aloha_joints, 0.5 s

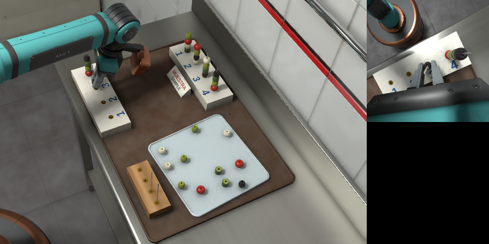R joints 0 2 99 10 98 29, 610 35 70, -32 18 -93, 50 87 0, 17. Camera 109 -810 1132, 44 42 -79, 74 -67 5
[0.008, 0.041, 1.723, 0.179, 1.702, 0.511, 0.16]

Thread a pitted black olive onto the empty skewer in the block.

[0.009, 0.041, 1.748, 0.180, 1.670, 0.504, 0.12]
